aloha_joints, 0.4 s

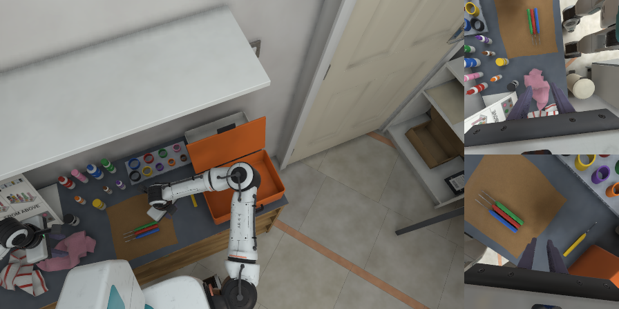R joints 99 29 -115 107 91 -67 45, 421 -108 62, 2 0 -100, 51 -86 0, 28. L joints 112 57 -101 114 104 -92 -34, 406 254 217, 0 0 -100, -100 0 0, 50. Torso joints 351. Base. Camera 63 -234 1281, 38 -15 -91, -38 -93 -1
[1.953, 0.997, -1.766, 1.986, 1.814, -1.606, -0.600, 0.39, 1.733, 0.501, -2.012, 1.861, 1.593, -1.176, 0.792, 0.22, 0.351, 0.000, 0.000, 0.000]

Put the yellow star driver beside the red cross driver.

[1.953, 0.996, -1.766, 1.986, 1.814, -1.606, -0.600, 0.39, 1.729, 0.634, -2.037, 1.873, 1.548, -1.158, 0.964, 0.22, 0.351, 0.000, 0.000, 0.000]
